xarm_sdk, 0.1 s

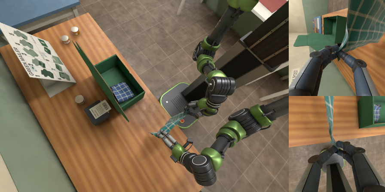R 420 19 261, 29 -22 -93, -3 -97 22, 0, tips 0 -6 147, 12 7 148, -12 4 147. L 615 23 264, 3 -87 -49, -1 49 -87, 0, tips 0 7 146, 12 -4 148, -12 -4 148. Base. Camera 765 -51 934, -28 -19 -94, -79 60 12
right.set_servo_cartesian([420.2, 19.2, 260.7, 166.5, -17.0, 2.2])
right.set_gripper_position(0)
right.move_thumb(0.0, -6.1, 146.7)
right.move_index(11.5, 6.7, 148.2)
right.move_middle(-11.5, 4.3, 146.8)
left.set_servo_cartesian([614.7, 22.6, 263.9, -119.6, 0.0, -178.3])
left.set_gripper_position(0)
left.move_thumb(0.0, 7.0, 146.2)
left.move_index(11.5, -3.6, 147.6)
left.move_middle(-11.5, -3.8, 147.9)
base.move(0.0, 0.0, 0.0)

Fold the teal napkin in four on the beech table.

right.set_servo_cartesian([418.6, 20.1, 261.9, 165.4, -15.8, 2.1])
right.move_thumb(0.0, 7.1, 140.9)
right.move_index(11.5, -4.4, 143.3)
right.move_middle(-11.5, -4.2, 143.0)
left.set_servo_cartesian([613.8, 22.1, 261.0, -119.8, -0.2, -180.0])
left.set_gripper_position(3)
left.move_thumb(0.0, 0.1, 143.3)
left.move_index(11.5, 1.1, 144.7)
left.move_middle(-11.5, 2.8, 144.9)
